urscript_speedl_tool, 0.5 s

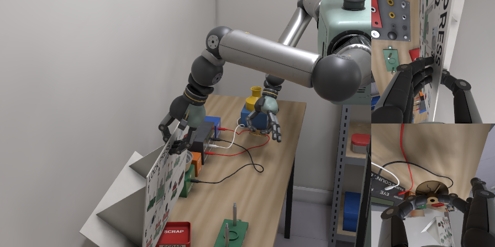R 246 944 1802, -33 81 -48, 81 -2 -58, 16, tips 0 -19 129, 23 82 144, 0 15 130, -23 80 144. L -59 656 1206, -40 91 10, -88 -42 23, 0, tips 0 9 144, 23 -7 146, 0 -7 146, -23 -7 146. Base. Camera 1056, -2 44 90, 100 4 0

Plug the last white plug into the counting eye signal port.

speedl(in_tool([0.113, 0.015, -0.029, -0.30, 0.32, -0.51]), a=5) # right
rq_move(254) # right
set_thumb([0.000, 0.000, -0.002]) # right
set_index([0.000, 0.000, 0.000]) # right
set_middle([0.000, 0.004, 0.002]) # right
set_ring([0.000, -0.003, 0.001]) # right
speedl(in_tool([0.000, 0.000, 0.000, 0.00, 0.00, 0.00]), a=5) # left
rq_move(255) # left
set_thumb([0.000, 0.000, 0.000]) # left
set_index([0.000, 0.000, 0.000]) # left
set_middle([0.000, 0.000, 0.000]) # left
set_ring([0.000, 0.000, 0.000]) # left
set_base([0.000, 0.000, 0.000])
